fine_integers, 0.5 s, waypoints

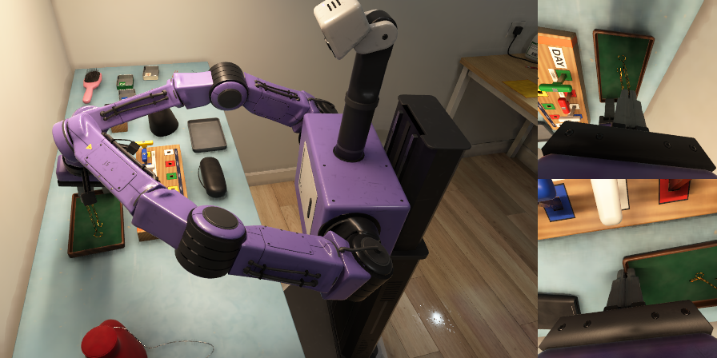R 643 -137 22, 0 0 -100, -24 97 0, 4. L 635 5 130, 23 -24 -94, 96 19 19, 1. Base. Camera 296 670 768, -8 -75 -66, -100 6 6
64319,-13720,2250,-3816,31143,13,430,63467,526,12959,18037,21417,-479,60,0,0,0

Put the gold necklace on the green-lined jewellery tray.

64330,-13726,2052,-3844,31152,16,0,63678,714,4359,18592,21966,-2148,41,4,-1,-13
